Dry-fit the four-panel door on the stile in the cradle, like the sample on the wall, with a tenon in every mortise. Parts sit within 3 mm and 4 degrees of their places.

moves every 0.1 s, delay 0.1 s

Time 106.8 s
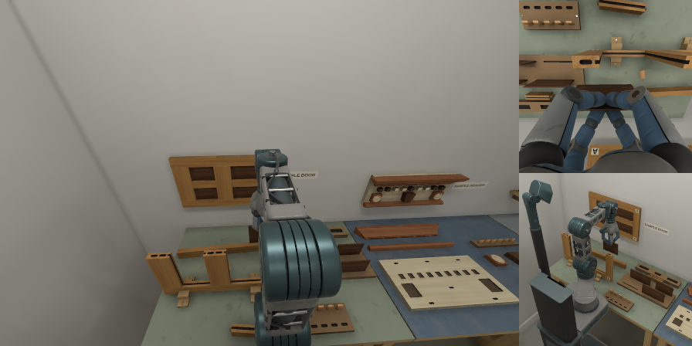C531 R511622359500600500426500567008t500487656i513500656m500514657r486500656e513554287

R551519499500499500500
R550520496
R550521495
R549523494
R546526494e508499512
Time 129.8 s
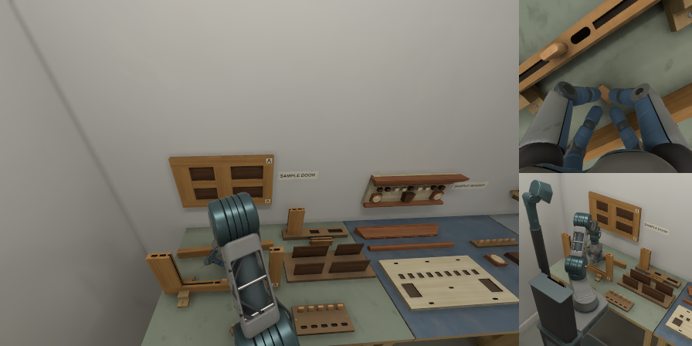C531 R463684365500600500469500595038t500471657i527500658m500528657r473500657e485568318

R500501500
hold
R500502500
R500502500
R500502500
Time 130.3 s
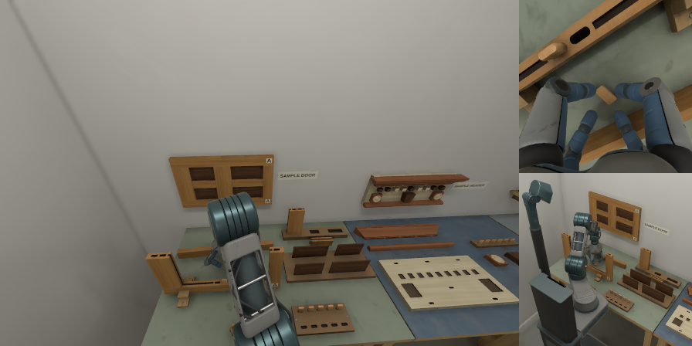C531 R463685365500600500469500595046t500467657i532500658m500532657r468500658e484569319

R500503500
R500505500
R500507500
R500508500
R501509500
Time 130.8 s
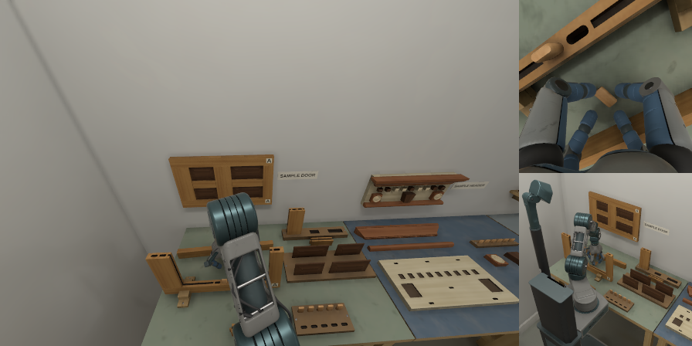C531 R463687365500600500469500595046t500467657i532500658m500532657r468500658e484570320

R501508500
R500507500
R500504500
hold
hold
